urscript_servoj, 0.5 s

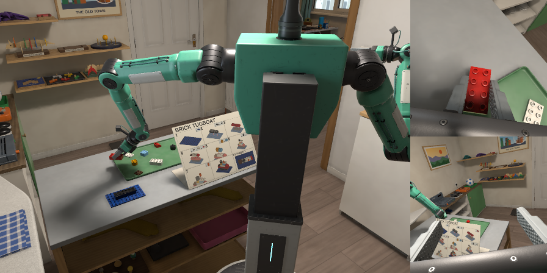R joints 13 32 31 129 -67 84 -26, 429 -289 1396, 34 94 -7, 94 -34 -2, 110. L joints 38 82 -100 87 25 -58 -32, 279 782 882, -3 72 -69, 100 5 1, 30. Torso joints 856. Base. Camera -1009 79 1700, 87 16 -46, 18 -98 -1
servoj([0.2296, 0.5550, 0.5334, 2.2500, -1.1623, 1.4711, -0.4550]) # right
rq_move(0) # right
servoj([0.6551, 1.4360, -1.7474, 1.5265, 0.4410, -1.0063, -0.5530]) # left
rq_move(185) # left
set_torso([0.856])
set_base([0.000, 0.000, 0.0000])

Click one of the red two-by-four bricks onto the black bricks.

servoj([0.5695, 1.4825, -1.7460, 1.5669, 0.6743, -1.0802, -0.3589]) # left
rq_move(208) # left
